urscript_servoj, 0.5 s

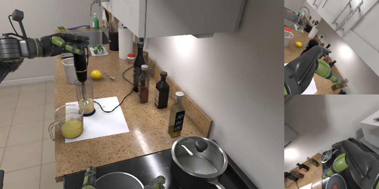R joints 75 64 -21 111 -103 74 -84, 491 -272 325, 48 81 -33, 86 -51 0, 96, tips 15 -12 123, 21 106 124, 4 106 125, -13 107 122, -28 104 102. L joints 126 54 -77 121 47 -101 150, 487 251 382, 94 -28 -19, -30 -95 -4, 96, tips 15 12 123, 21 -106 124, 4 -106 125, -13 -107 122, -28 -104 102. Torso joints 310. Camera 436 -486 624, 30 80 -52, 94 -33 3
servoj([1.3144, 1.1149, -0.3693, 1.9301, -1.7954, 1.2941, -1.4598]) # right
rq_move(0) # right
set_thumb([0.015, -0.012, 0.123]) # right
set_index([0.021, 0.106, 0.124]) # right
set_middle([0.004, 0.106, 0.125]) # right
set_ring([-0.013, 0.107, 0.122]) # right
set_little([-0.028, 0.104, 0.102]) # right
servoj([2.1984, 0.9483, -1.3412, 2.1127, 0.8122, -1.7582, 2.6213]) # left
rq_move(0) # left
set_thumb([0.015, 0.012, 0.123]) # left
set_index([0.021, -0.106, 0.124]) # left
set_middle([0.004, -0.106, 0.125]) # left
set_ring([-0.013, -0.107, 0.122]) # left
set_little([-0.028, -0.104, 0.102]) # left
set_torso([0.310])

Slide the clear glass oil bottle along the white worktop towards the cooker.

servoj([1.3406, 1.1108, -0.3848, 1.9177, -1.7916, 1.3013, -1.4613]) # right
servoj([2.2061, 0.9416, -1.3356, 2.0995, 0.8191, -1.7602, 2.6106]) # left
set_torso([0.348])
